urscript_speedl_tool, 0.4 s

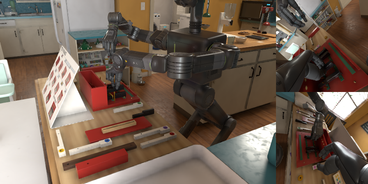R -150 344 1282, -1 100 0, -23 0 -97, 22, tips 15 29 124, 23 66 126, 6 65 126, -10 40 66, -21 39 60. L -115 471 1088, -7 100 0, 41 3 -91, 7, tips 15 -37 124, 21 -59 126, 4 -58 125, -10 -40 66, -21 -39 59. Base. Camera 1416, 0 42 91, 100 -1 0

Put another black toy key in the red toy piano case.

speedl(in_tool([0.000, 0.000, 0.000, 0.00, 0.00, 0.00]), a=5) # right
rq_move(196) # right
set_thumb([0.000, 0.000, 0.000]) # right
set_index([0.000, 0.000, 0.000]) # right
set_middle([0.000, 0.000, 0.000]) # right
set_ring([0.000, 0.000, 0.000]) # right
set_little([0.000, 0.000, 0.000]) # right
speedl(in_tool([0.002, 0.001, 0.029, 0.00, 0.00, 0.00]), a=5) # left
rq_move(255) # left
set_thumb([-0.009, 0.041, 0.017]) # left
set_index([0.001, -0.016, 0.006]) # left
set_middle([-0.001, -0.015, 0.010]) # left
set_ring([0.000, 0.000, 0.000]) # left
set_little([0.000, 0.000, 0.000]) # left
set_base([0.000, 0.000, 0.000])
